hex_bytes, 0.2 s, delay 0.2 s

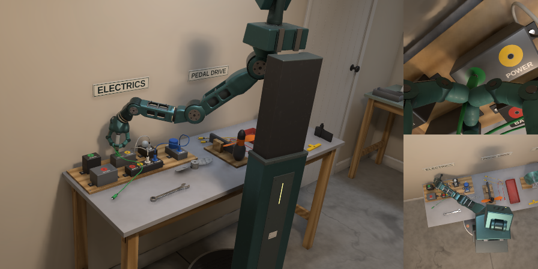R -317 879 1726, -8 100 -5, 91 5 -42, 1, tips 0 -10 137, 5 3 134, -10 6 137. Base. Camera 1773, 4 41 91, 100 -9 0

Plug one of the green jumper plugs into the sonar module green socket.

80F80D7FD7DE83C7FFFFF800800800800800800800800800800800800
